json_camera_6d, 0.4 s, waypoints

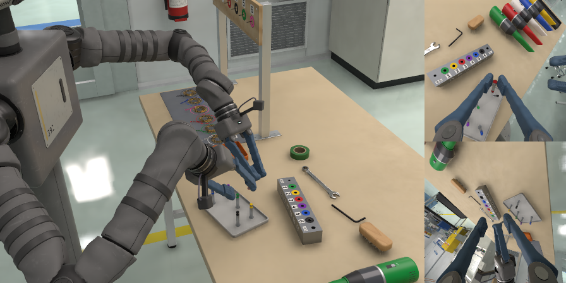R 64 107 1177, 52 41 75, -84 41 35, 41. L 115 86 1306, 43 90 -6, -60 24 -76, 11. Camera 910, -4 -85 -52
{"right": {"position": [0.064, 0.107, 1.177], "rotation": [0.163, 0.813, -0.558, -0.839, 0.412, 0.355], "gripper": 0.041}, "left": {"position": [0.115, 0.086, 1.306], "rotation": [0.670, -0.370, -0.643, -0.602, 0.236, -0.763], "gripper": 0.011}}

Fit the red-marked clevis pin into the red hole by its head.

{"right": {"position": [0.064, 0.107, 1.177], "rotation": [0.164, 0.813, -0.559, -0.839, 0.412, 0.354], "gripper": 0.041}, "left": {"position": [0.217, 0.083, 1.345], "rotation": [0.341, -0.551, -0.762, -0.871, 0.119, -0.476], "gripper": 0.000}}
